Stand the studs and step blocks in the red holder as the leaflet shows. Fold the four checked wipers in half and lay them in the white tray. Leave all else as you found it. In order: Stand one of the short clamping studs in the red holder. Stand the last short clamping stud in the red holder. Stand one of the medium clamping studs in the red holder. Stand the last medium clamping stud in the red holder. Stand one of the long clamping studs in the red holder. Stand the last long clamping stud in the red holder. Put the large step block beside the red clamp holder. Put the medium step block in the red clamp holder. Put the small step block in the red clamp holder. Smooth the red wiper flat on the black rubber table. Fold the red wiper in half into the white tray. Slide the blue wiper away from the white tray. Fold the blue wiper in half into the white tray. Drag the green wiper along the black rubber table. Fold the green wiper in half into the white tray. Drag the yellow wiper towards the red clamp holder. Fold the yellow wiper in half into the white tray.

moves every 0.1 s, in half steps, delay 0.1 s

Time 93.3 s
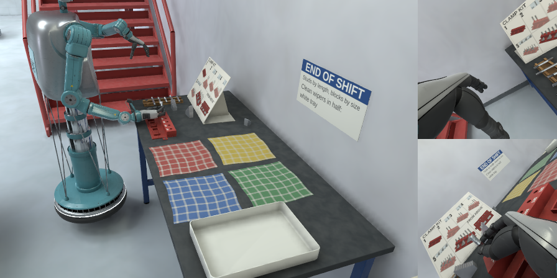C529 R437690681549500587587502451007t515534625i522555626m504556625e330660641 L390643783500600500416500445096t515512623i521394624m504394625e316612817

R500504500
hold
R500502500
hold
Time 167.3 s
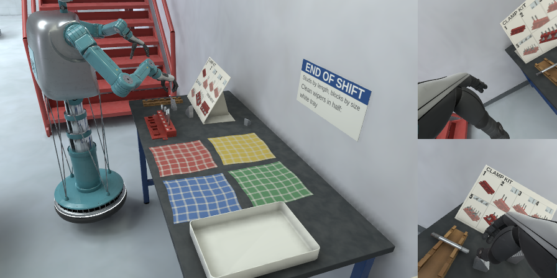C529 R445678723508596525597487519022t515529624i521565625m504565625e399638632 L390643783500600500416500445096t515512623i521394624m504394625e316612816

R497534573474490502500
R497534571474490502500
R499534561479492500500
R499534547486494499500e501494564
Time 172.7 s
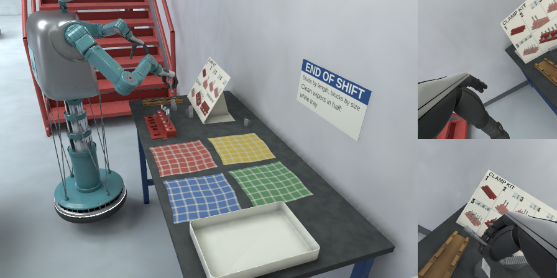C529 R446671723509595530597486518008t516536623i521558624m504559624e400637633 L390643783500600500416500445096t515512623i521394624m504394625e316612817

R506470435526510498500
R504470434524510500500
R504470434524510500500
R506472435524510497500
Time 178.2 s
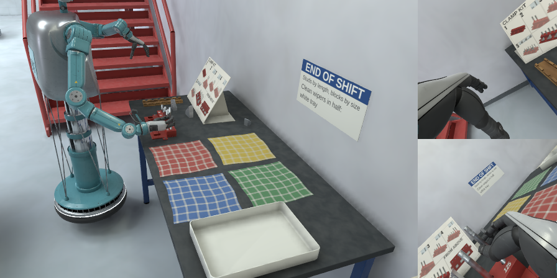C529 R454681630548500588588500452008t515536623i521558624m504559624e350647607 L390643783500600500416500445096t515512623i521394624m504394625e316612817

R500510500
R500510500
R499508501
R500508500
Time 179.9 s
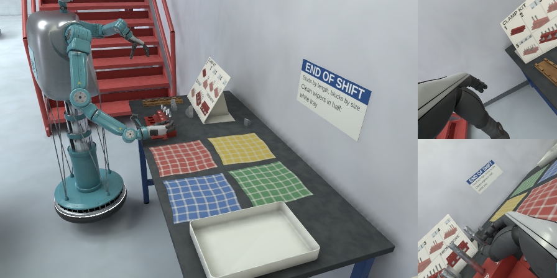C529 R454687630548500588588500452008t515536623i521558624m504559624e353649610 L390643783500600500416500445096t515512623i521394624m504394625e316612817

Rt500502500i500499500m500499500
Rt500499500i501501500m500501500
Ri501502500m500502500
Rt500498500m500502500
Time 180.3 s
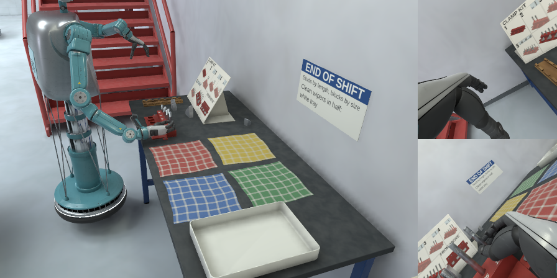C529 R454687630548500588588500452010t515534624i521559625m504560625e353649610 L390643783500600500416500445096t515512623i521394624m504394625e316612817

Rt500498500i500503500m500503500
Rt500497500
Rt500497500m500503500
Rt500497500i500502500
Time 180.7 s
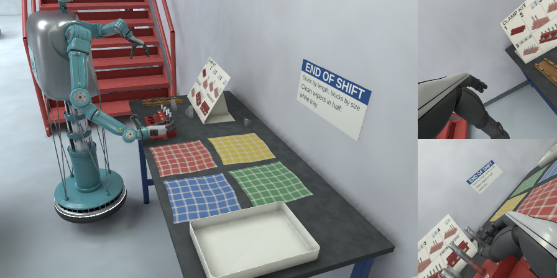C529 R454687630548500588588500452015t515533624i521562625m504562625e353649610 L390643783500600500416500445096t515512623i521394624m504394625e316612817

Rt500497500i500502500
Ri500502500
Rm500501501
hold
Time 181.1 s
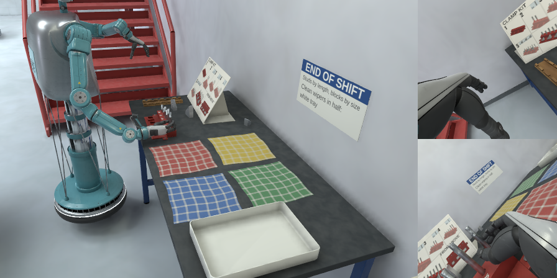C529 R454687630548500588588500452020t515529624i521564625m504564625e353649610 L390643783500600500416500445096t515512623i521394624m504394625e316612817

hold
hold
R499498499
R496496493
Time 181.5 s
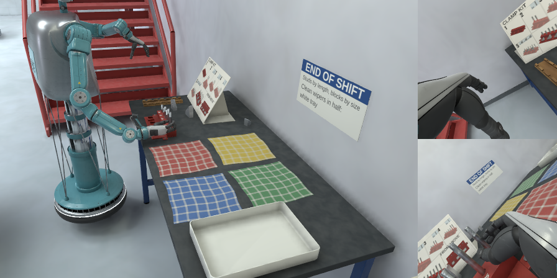C529 R454687630548500588588500452021t515529624i521565625m504565626e353649610 L390643783500600500416500445096t515512623i521394624m504394625e316612817

R493490487
R489486483t501499501i500501501m500501500
R490478480
R491468481497500500500t500498500i500502500
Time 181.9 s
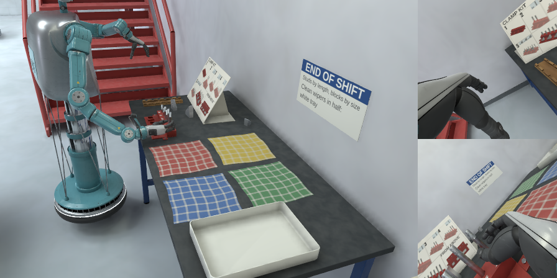C529 R453685628548500588588500452022t515529624i521565625m504565626e351648608 L390643783500600500416500445096t515512623i521394624m504394625e316612817

R493458487497498500500t500499500
R495450491494498500500t500498500m500501500e474478475
R499444496494498500500t500499500i500501500
R500440500494496500500t500498500i500502500m500502500
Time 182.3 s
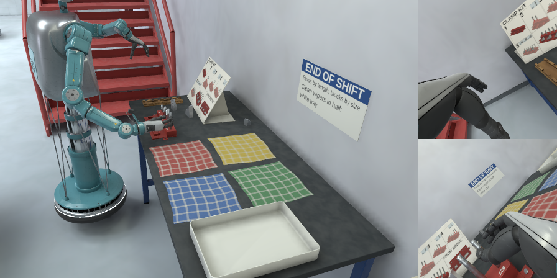C529 R451677625547502588588499453025t515527624i521567625m504566626e347643603 L390643783500600500416500445096t515512623i521394624m504394625e316612817

R503444503492494500500t500499500
R505454509486494499500t500498500i500502500m500502500
R508466517482492501500t500499500
R510478526477490502500t500498500i500501500m500502500
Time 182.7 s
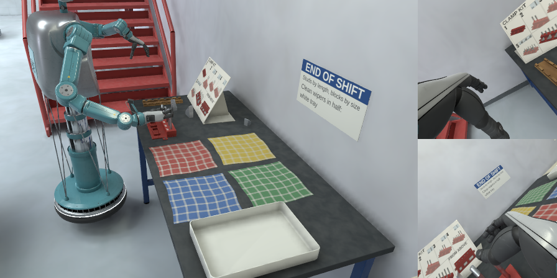C529 R452666626544509589590495456028t515525624i521569625m504568626e344637596 L390643783500600500416500445096t515512623i521394624m504394625e316612816

R513486532473488500500i500501500
R515492535470486500500t500498500i500502500
R517496536470486500500
R515496537470486500500t500498500i500502500m500502500
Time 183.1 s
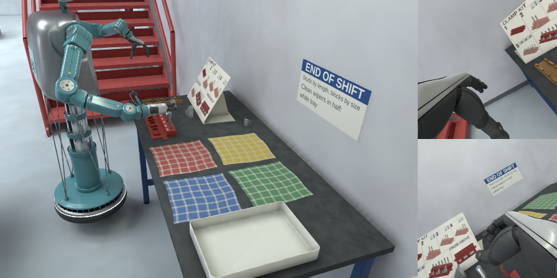C529 R455663633535528589594488467032t515523624i521570625m504570626e350628590 L390643783500600500416500445096t515512623i521394624m504394625e316612816

R515496537470486500500
R515496537469486501500t500498500i500501500
R517494536469486501500i500501500
R515494537469486501500t501498500i500502500m501502500
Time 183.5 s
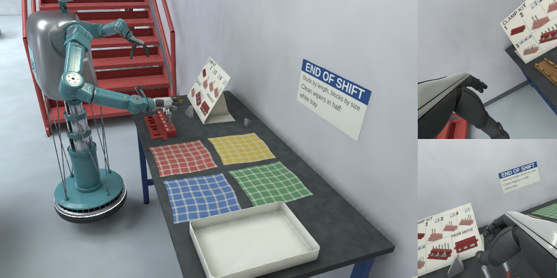C529 R457663640527545585596483479035t515522624i521572625m504572626e356621587 L390643783500600500416500445096t515512623i521394624m504394625e316612816

R515496537469486501500
R515496537470486500500t500498500i500502500
R517496539470486500500
R515496537472488502500t500499500
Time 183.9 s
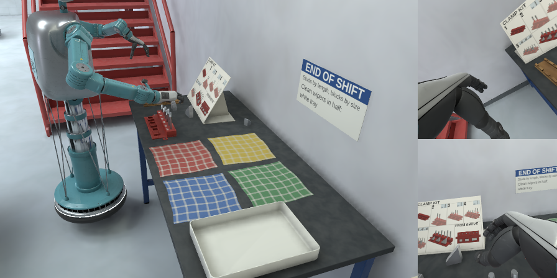C529 R460663647518563575598480493039t515520624i521574625m504574626e368609584 L390643783500600500416500445096t515512623i521394624m504394625e316612816

R509496524482492501500
R502498511
R500500500
hold
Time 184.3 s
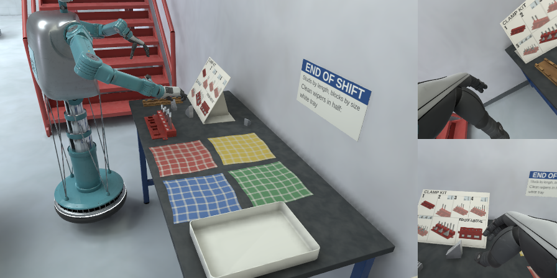C529 R462662652514573567598480502040t515519624i521575625m505574626e377600585 L391643783500600500416500445096t515512623i521394624m504394625e316612816

hold
hold
hold
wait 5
Re506490500
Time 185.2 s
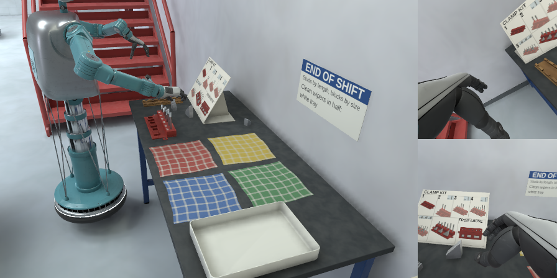C529 R462662652514573567598480501040t515519624i521575625m505574626e377601585 L390643783500600500416500445096t515512623i521394624m504394625e316612816

Re507488502
R504500507494498500500t500499500i500501500m500502500e514486503
R507498523482492501500e542460513
R513498537473486500500e556454522
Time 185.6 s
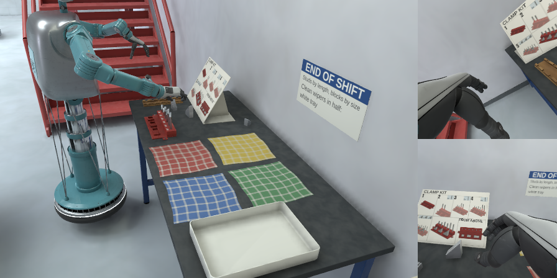C529 R462662652514574566598480502040t515519624i521575625m505574626e378600586 L390643783500600500416500445096t515512623i521394624m504394625e316612816

R513502547470484503500t500499500e515550519
R515502546472486502500e509560516
R505508558473480506500e527542524
R500510568474478507500e544516530
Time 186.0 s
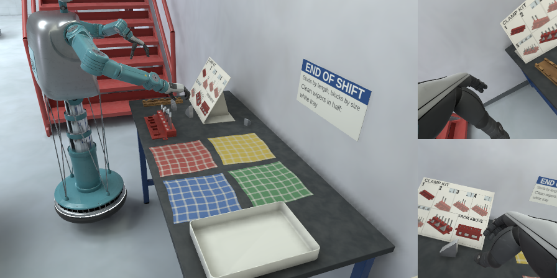C529 R466662656513584553598479508043t515518624i521575625m505576626e384599588 L390643783500600500416500445096t515512623i521394624m504394625e316612817

R509506551476484503500e543504529
R517506539477490499500e530532530
R519512542479490500500e521568538
R520516555476488500500
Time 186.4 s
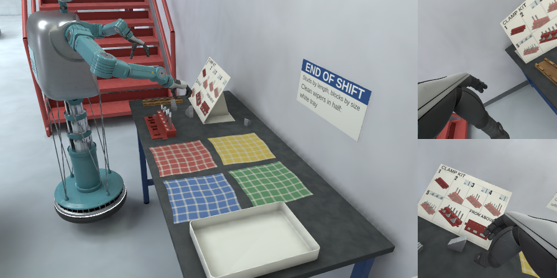C529 R467665666505592538596485523043t515518624i521575625m505576626e391603594 L391643783500600500416500445096t515512623i521394624m504394625e316612817

R524520565473486500500
R525522569472486499500
R525522569470488500500
R524522565472488499500
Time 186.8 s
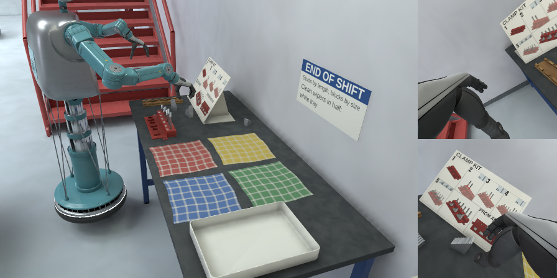C529 R472669678501598521594492534043t515518624i521575625m505576626e398619607 L391643783500600500416500445096t515512623i521394624m504394625e316612816

R520522558476490500500
R515524543482492501500
R509522527489494500500
R505520514494496500500
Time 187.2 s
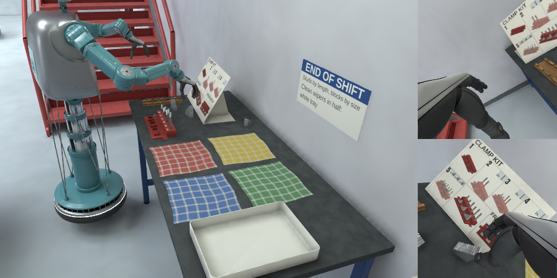C529 R476674690500600503591499542043t515518624i521575625m505576626e405626624 L391643783500600500416500445096t515512623i521394624m504394625e316612816

R503514506
R501508501
R499504499
hold
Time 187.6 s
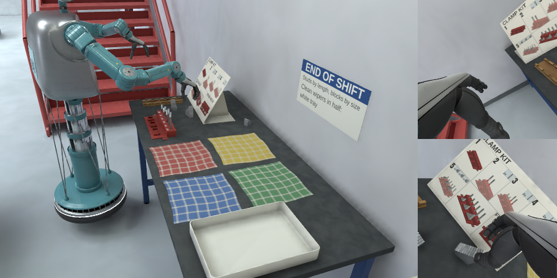C529 R476678691500600500590500544043t515518624i521575625m505576626e405627627 L391643783500600500416500445096t515512623i521394624m504394625e316612816

hold
R500504500
R500510500
R500520500
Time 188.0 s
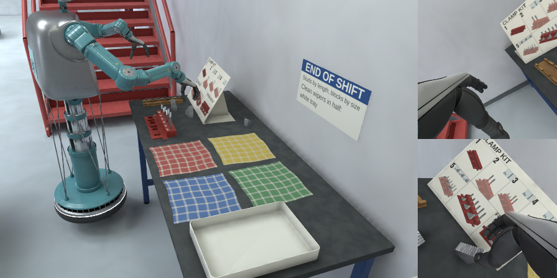C529 R476678691500600500590500544043t515518624i521575625m505576626e405627627 L390643783500600500416500445096t515512623i521394624m504394625e316612816

R500526500
R500532500499500499500
R501536499
R501538499
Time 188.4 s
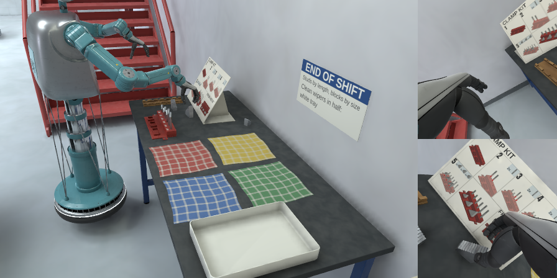C529 R476684691500600500590500544043t515518624i521575625m505576626e404630628 L390643783500600500416500445096t515512623i521394624m504394625e316612816

R500536500
R500532500
R500526500
R500524500
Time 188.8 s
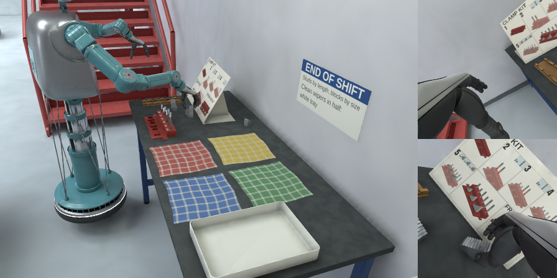C529 R476691691500600500590500544043t515518624i521575625m505576626e403632630 L390643783500600500416500445096t515512623i521394624m504394625e316612816

R500520500
R500518500
R500516500
R500512500
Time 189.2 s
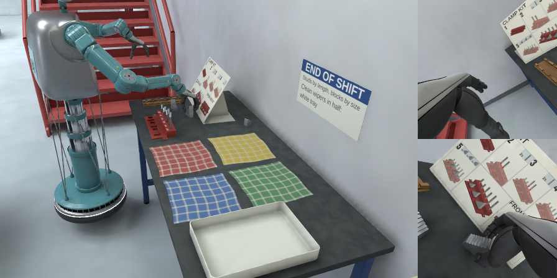C529 R477695691500600500590500544043t515518624i521575625m505576626e403634632 L390643783500600500416500445096t515512623i521394624m504394625e316612816

R500506500
hold
hold
R500500500t500503500i500497500m500496499
Rt500505500i500495500m500494499
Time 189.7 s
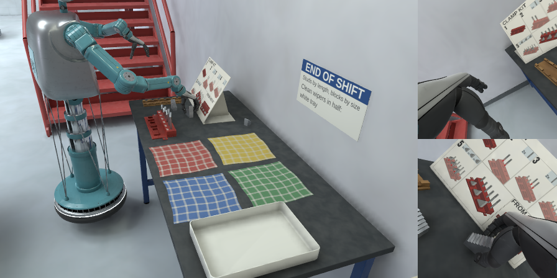C529 R477697691500600500590500544043t515518624i521575625m505576626e402634632 L390643783500600500416500445096t515512623i521394624m504394625e316612816

hold
Rt500504500i500495500m500495500
Rt500504500i500495500m500496500
Rt500504500i500495500m500496500
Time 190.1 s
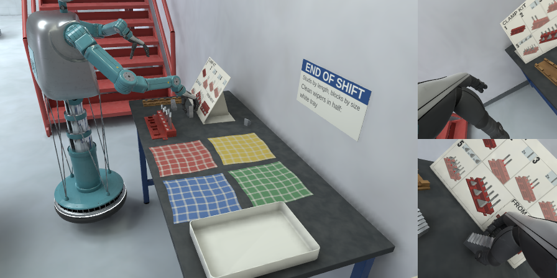C529 R477697691500600500590500544032t515523624i521570625m505570625e402634632 L390643783500600500416500445096t515512623i521394624m504394625e316612816

Rt500504500i500495500m500496500
Rt500504500i500495500m500496500
Rt500504500i500495500m500496500
Rt500501500i500499500m499500500
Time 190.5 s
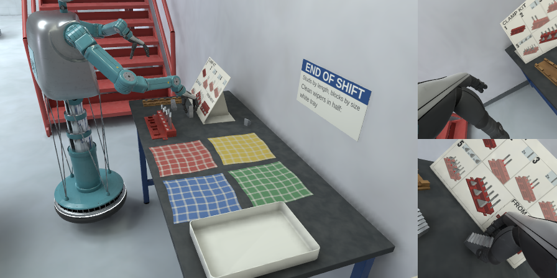C529 R477697691500600500590500544023t515527624i521565626m505565625e402634632 L390643783500600500416500445096t515512623i521394624m504394625e316612816

Rt501510497i499494498m500498499
Rt502520494i499488496m500495498
Rt502526491i499483494m500492497
hold
Rt502526491i499483494m500492497
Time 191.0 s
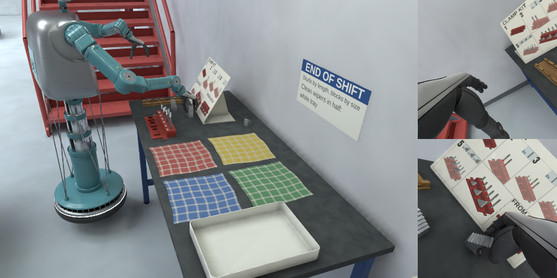C529 R476697691500600500590500544020t516529624i521563625m504564625e402634632 L390643783500600500416500445096t515512623i521394624m504394625e316612816

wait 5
R500498500
R500496500
R500490500
R500482500
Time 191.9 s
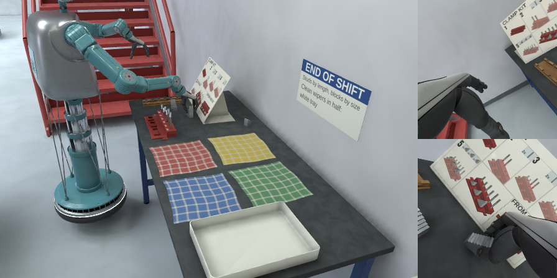C529 R476697691500600500590500544020t515529624i521563625m504563625e402634632 L391643783500600500416500445096t515512623i521394624m504394625e316612816

R501468501
R501458501
R500444500
R500438500
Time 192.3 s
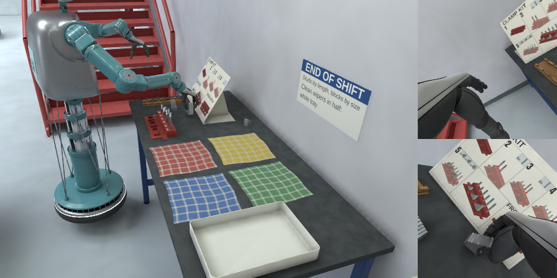C529 R477690691500600500590500544020t515529624i521563625m504564625e403632630 L391643783500600500416500445096t515512623i521394624m504394625e316612816

R500432500
R499430499
R495434494500502500500
R491440487e505472473
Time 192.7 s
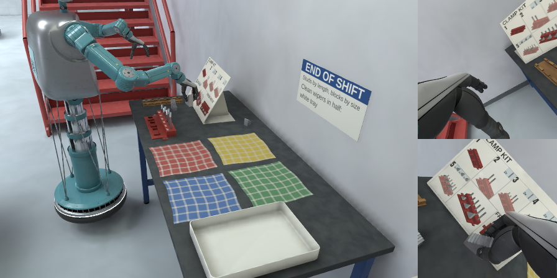C529 R476677691501600500590500544020t515529624i521563625m504564625e405628627 L391643783500600500416500445096t515512623i521394624m504394625e316612816

R484448477500502500500
R477454469
R471464459500502500500
R464470452500504500500
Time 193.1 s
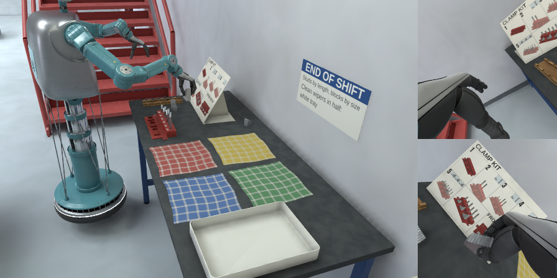C529 R473667686501600500591499542020t515529624i521563625m504564625e405623620 L391643783500600500416500445096t515512623i521394624m504394625e316612816

R463474447500504500500
R461476446501504501500
R461476446501504501500
R461478446499504501500
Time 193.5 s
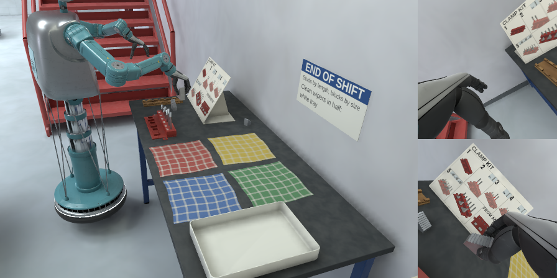C529 R465662674501600500592499540020t515529624i521563625m504564625e400615607 L391643783500600500416500445096t515512623i521394624m504394625e316612816

R461482446499504501500
R461486446500504500500
R461492446500504500500
R461494446e488358487
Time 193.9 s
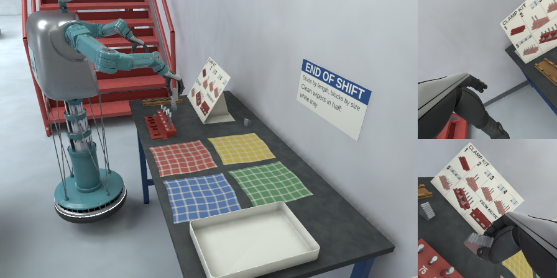C529 R457660663501600500593499537020t515529624i521563625m504564625e395597595 L391643783500600500416500445096t515512623i521394624m504394625e316612816

R460496444499502501500
R459494443500504500500
R457496441
R459496443500504503500
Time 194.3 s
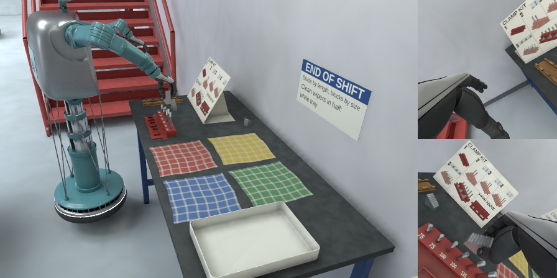C529 R448659652501600500594499535020t515529624i521563625m504564625e391572594 L391643783500600500416500445096t515512623i521394624m504394625e316612816

R460498444
R461498446500502500500
R464504449500502500500
R468512456
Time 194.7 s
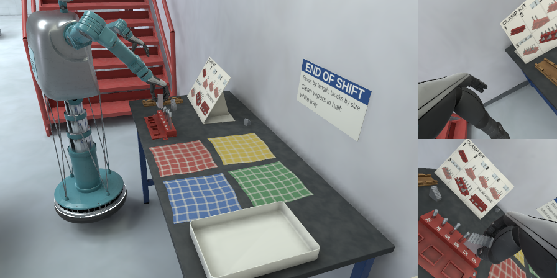C529 R440660640501600501594499534020t515529624i521563625m504564625e384562592 L391643783500600500416500445096t515512623i521394624m504394625e316612816

R476522468499502501500
R483532478
R491542487
R496550493
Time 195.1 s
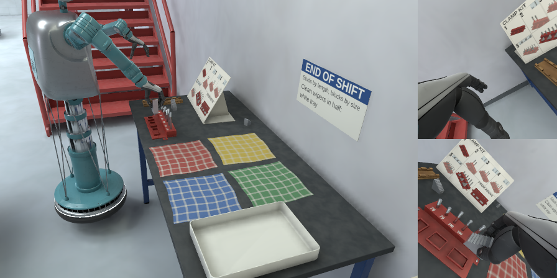C529 R435666634500600500595500533020t515529624i521563625m504564625e379563589 L391643783500600500416500445096t515512623i521394624m504394625e316612816

R499556499t501525491m501491497
R500556500
R499552501
R499548501
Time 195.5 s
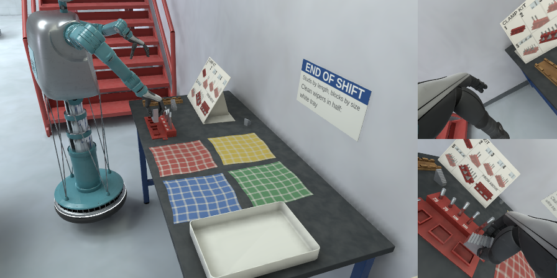C529 R435678633500600500595500533020t514529624i521563625m504564625e382573588 L391643783500600500416500445096t515512623i521394624m504394625e316612816

R499542501
R500534500
R500526500
R499522501
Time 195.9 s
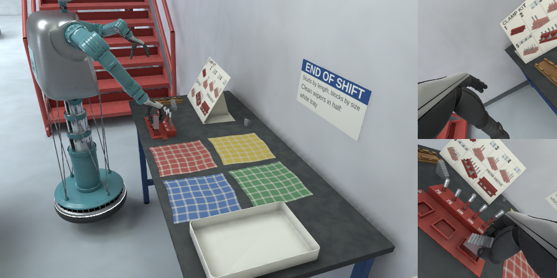C529 R435687633500600500595500533020t514529624i521563625m505564626e386581588 L391643783500600500416500445096t515512623i521394624m504394625e316612816

R500516500
R499512501t504525491m500491496
R500504500
R499502499
